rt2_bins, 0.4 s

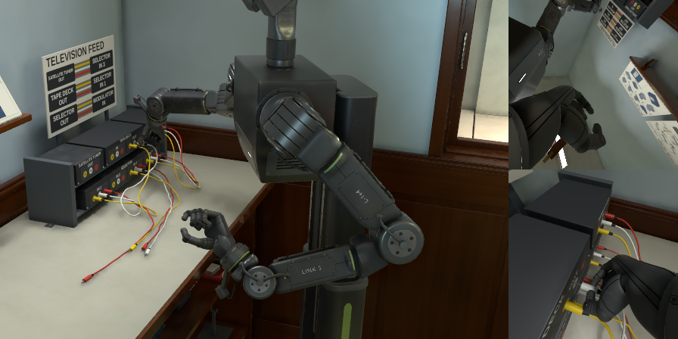R 315 -776 139, 57 3 -82, -51 -76 -39, 1, tips 14 28 91, 16 47 91, 6 37 57, -8 35 50, -18 34 46. L 286 155 291, 91 3 41, 17 89 -43, 11, tips 14 -23 91, 14 -56 92, 6 -37 63, -8 -34 56, -18 -33 50. Base. Camera 421 1407 892, -21 -91 -36, -98 21 3

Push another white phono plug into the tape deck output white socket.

0 131 126 128 128 128 130 255 128 131 126 128 125 126 128 128 125 128 129 127 128 129 126 128 128 128 128 128 128 222 128 128 128 128 128 128 128 128 128 128 128 128 128 128 128 128 128 128
